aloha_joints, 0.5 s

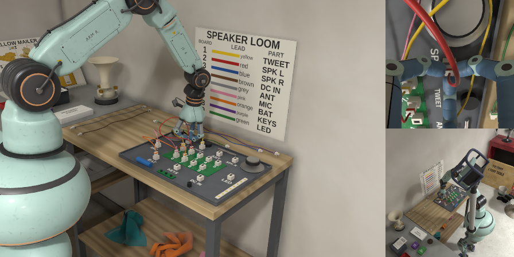R joints 10 46 95 15 36 8, 521 -55 24, 1 14 -99, 87 -50 -6, 7, tips 0 -14 133, 12 7 133, -6 4 129. Torso joints 306. Base. Camera -413 -900 603, 69 61 -39, 67 -74 2
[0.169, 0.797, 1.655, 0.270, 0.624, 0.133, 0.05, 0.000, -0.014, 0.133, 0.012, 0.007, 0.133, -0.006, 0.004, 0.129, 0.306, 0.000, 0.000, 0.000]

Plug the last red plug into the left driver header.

[0.172, 0.773, 1.659, 0.260, 0.645, 0.137, 0.19, 0.000, -0.021, 0.133, 0.018, 0.011, 0.132, -0.019, 0.012, 0.133, 0.306, 0.000, 0.000, 0.000]
